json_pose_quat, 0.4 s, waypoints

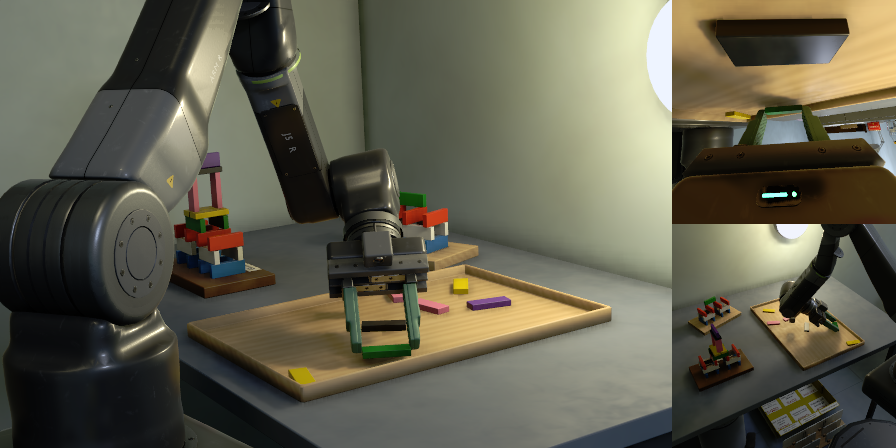R 412 24 829, -47 -63 -61, 80 -60 0, 51. Camera -334 -836 1194, 61 76 -20, 77 -63 -5
{"arm": {"position": [0.412, 0.024, 0.829], "rotation": [0.198, 0.804, 0.402, -0.392], "gripper": 0.051}}

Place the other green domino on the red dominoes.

{"arm": {"position": [0.448, 0.062, 0.866], "rotation": [0.213, 0.846, 0.380, -0.306], "gripper": 0.045}}
